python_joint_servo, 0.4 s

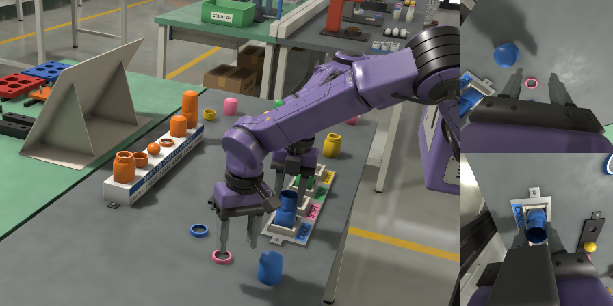R joints 88 -18 88 64 -57 -107 26, 410 201 86, 0 0 -100, 100 1 0, 39. L joints 150 42 0 102 -32 -61 -27, 477 417 88, 0 0 -100, 80 60 0, 53. Torso joints 701. Base. Camera 318 1276 682, 19 -88 -42, -96 -25 9
right.servo_j([1.536, -0.318, 1.539, 1.117, -1.001, -1.861, 0.447])
right.gripper.move(0.039)
left.servo_j([2.626, 0.741, -0.005, 1.777, -0.553, -1.059, -0.477])
left.gripper.move(0.053)
torso.move(0.701)
base.move(0.000, 0.000, 0.000)

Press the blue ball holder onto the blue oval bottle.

right.servo_j([1.515, -0.324, 1.520, 1.103, -1.021, -1.836, 0.427])
right.gripper.move(0.027)
left.servo_j([2.619, 0.742, -0.001, 1.769, -0.550, -1.062, -0.480])
